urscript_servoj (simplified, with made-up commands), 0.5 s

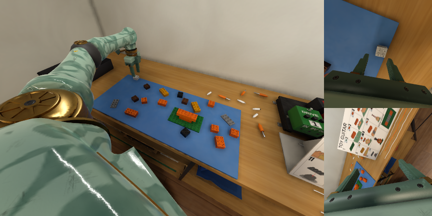R joints 78 117 -38 137 -88 70 -137, 386 -378 298, 64 19 -74, -36 -78 -51, 110. L joints 95 70 -86 46 124 -104 -57, 484 667 65, 0 -1 -100, 91 43 0, 51. Torso joints 233. Base. Head 47 49. Camera 165 58 463, 44 48 -76, 74 -68 0
right: servoj([1.3551, 2.0498, -0.6619, 2.3977, -1.5407, 1.2215, -2.3881])
right: rq_move(0)
left: servoj([1.6622, 1.2172, -1.5084, 0.7976, 2.1571, -1.8106, -0.9863])
left: rq_move(138)
set_torso([0.233])
set_base([0.000, 0.000, 0.0000])
set_head([0.8262, 0.8555])

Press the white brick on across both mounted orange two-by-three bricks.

right: servoj([1.3541, 2.0492, -0.6612, 2.3975, -1.5413, 1.2221, -2.3878])
left: servoj([1.6455, 1.1614, -1.4964, 0.6627, 2.1375, -1.7876, -1.0737])
set_base([0.000, 0.000, 0.0001])
